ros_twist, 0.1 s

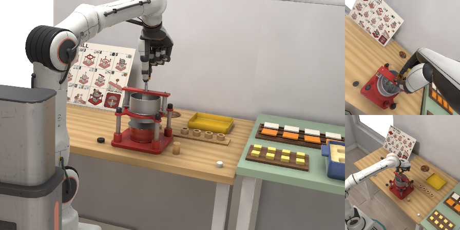R 564 -139 255, -1 0 -100, 100 0 -1, 11, tips 22 43 176, 22 86 178, 10 64 89, -14 60 80, -31 60 72. Base. Camera -944 -441 596, 95 13 -30, 16 -98 8

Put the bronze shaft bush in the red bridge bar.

twist: {linear: {x: 0.004, y: 0.004, z: -0.019}, angular: {x: 0.00, y: 0.00, z: 0.00}}
gripper: {position: 0.000}
thumb: {thumb_x: 0.000, thumb_y: 0.000, thumb_z: 0.000}
index: {index_x: 0.000, index_y: 0.000, index_z: 0.000}
middle: {middle_x: 0.000, middle_y: 0.000, middle_z: 0.000}
ring: {ring_x: 0.000, ring_y: 0.000, ring_z: 0.000}
little: {little_x: 0.000, little_y: 0.000, little_z: 0.000}
cmd_vel: {linear: {x: 0.000, y: 0.000}, angular: {z: 0.00}}
